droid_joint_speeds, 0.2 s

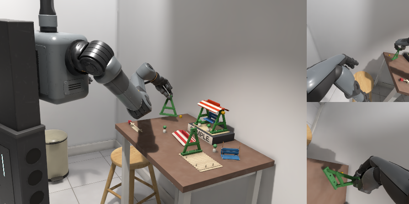R joints 38 16 -36 81 -12 -75 11, 703 -143 144, 26 -59 -76, 93 36 3, 1, tips 16 38 123, 24 56 125, 6 56 124, -13 42 57. L joints -20 51 17 131 75 -59 35, 468 303 185, 5 -64 -77, -100 -9 1, 96, tips 17 13 122, 29 -106 123, 6 -107 125, -18 -107 121. Torso joints 657. Base. Camera -624 -963 579, 79 55 -29, 58 -81 5

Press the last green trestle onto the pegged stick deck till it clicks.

[0.01, 0.00, -0.01, 0.00, 0.00, -0.01, 0.01, 1.00, 0.000, 0.000, 0.000, 0.000, 0.000, 0.000, 0.000, 0.000, 0.000, 0.000, 0.000, 0.000, 0.00, 0.00, 0.01, -0.01, 0.01, 0.00, -0.01, 0.00, 0.000, 0.000, 0.000, 0.000, 0.000, 0.000, 0.000, 0.000, 0.000, 0.000, 0.000, 0.000, 0.000, 0.000, 0.000, 0.00]
